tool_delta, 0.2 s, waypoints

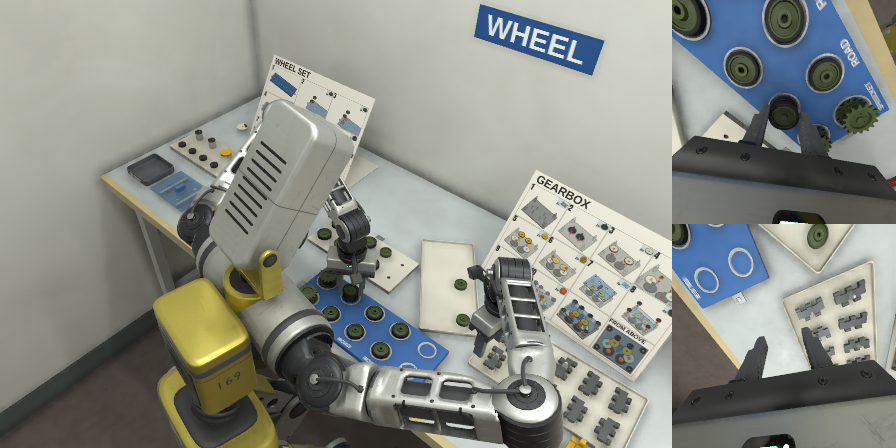R 315 923 635, 0 100 0, 78 0 63, 48. L 39 998 840, 0 100 0, -99 0 14, 39. Base. Camera 1045, 0 68 73, 100 0 0

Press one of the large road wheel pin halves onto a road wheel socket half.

R500500500 L500500505500500500461 B500500500
